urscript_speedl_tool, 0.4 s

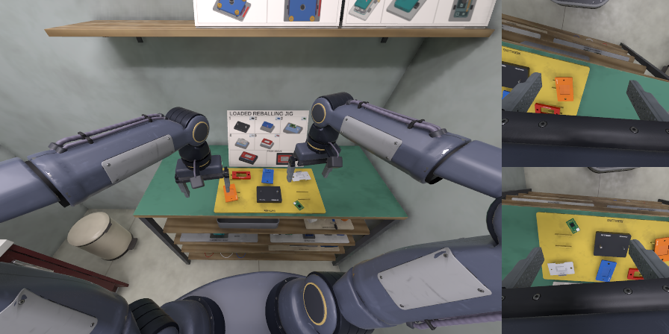R 181 406 350, 0 100 0, -99 0 -15, 110. L -132 416 300, 0 100 0, -99 0 -15, 110. Base. Camera 684, 0 72 69, 100 0 0

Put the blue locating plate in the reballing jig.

speedl(in_tool([-0.004, 0.001, 0.002, 0.00, 0.00, 0.00]), a=5) # right
rq_move(0) # right
speedl(in_tool([-0.004, 0.001, 0.003, 0.00, 0.00, 0.00]), a=5) # left
rq_move(0) # left
set_base([0.000, 0.000, 0.000])
